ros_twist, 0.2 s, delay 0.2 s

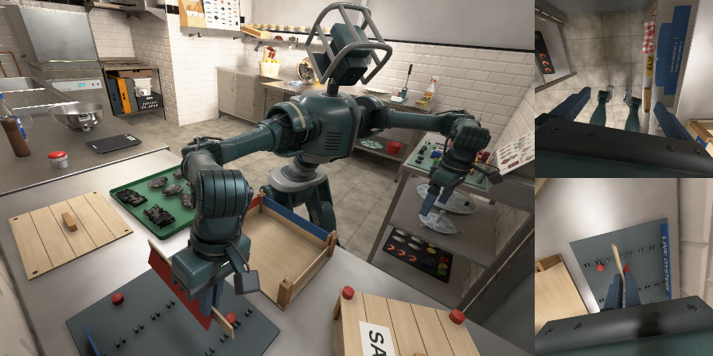R 406 -637 158, 3 -13 -99, 25 -96 14, 6. L 463 36 153, 0 0 -100, 0 -100 0, 110. Base. Camera 636 -716 543, -69 52 -51, 56 82 8

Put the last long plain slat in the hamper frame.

right_twist: {linear: {x: -0.082, y: 0.220, z: 0.000}, angular: {x: 0.14, y: 0.06, z: -0.03}}
right_gripper: {position: 0.000}
left_twist: {linear: {x: 0.000, y: 0.000, z: 0.000}, angular: {x: 0.00, y: 0.00, z: 0.00}}
left_gripper: {position: 0.110}
cmd_vel: {linear: {x: 0.000, y: 0.000}, angular: {z: 0.00}}
